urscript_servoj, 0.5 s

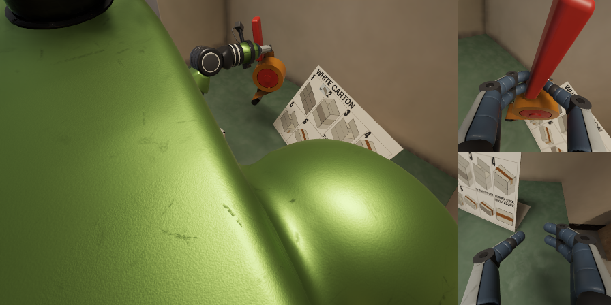R joints 37 -19 143 65 -109 51, 420 -262 243, 79 11 -60, 20 -98 8, 30, tips 0 -24 145, 12 23 147, -12 23 146. L joints 16 -6 142 36 -57 101, 559 317 362, 83 35 -44, 52 -76 39, 17, tips 0 17 145, 12 -15 146, -12 -18 146. Torso joints 629. Base. Camera 8 -223 855, 36 46 -81, 78 -62 0
servoj([0.6509, -0.3294, 2.4938, 1.1377, -1.9077, 0.8821]) # right
rq_move(194) # right
set_thumb([0.000, -0.024, 0.145]) # right
set_index([0.012, 0.023, 0.147]) # right
set_middle([-0.012, 0.023, 0.146]) # right
servoj([0.2865, -0.1056, 2.4749, 0.6224, -0.9939, 1.7715]) # left
rq_move(222) # left
set_thumb([0.000, 0.017, 0.145]) # left
set_index([0.012, -0.015, 0.146]) # left
set_middle([-0.012, -0.018, 0.146]) # left
set_torso([0.629])
set_base([0.000, 0.000, 0.0000])

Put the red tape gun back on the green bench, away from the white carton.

servoj([0.6514, -0.3274, 2.4904, 1.1374, -1.9073, 0.8813]) # right
rq_move(193) # right
servoj([0.2841, -0.1045, 2.4744, 0.6218, -0.9914, 1.7748]) # left
rq_move(251) # left
set_thumb([0.000, -0.004, 0.135]) # left
set_index([0.012, -0.003, 0.142]) # left
set_middle([-0.012, 0.004, 0.136]) # left
set_base([0.006, -0.007, 0.0000])
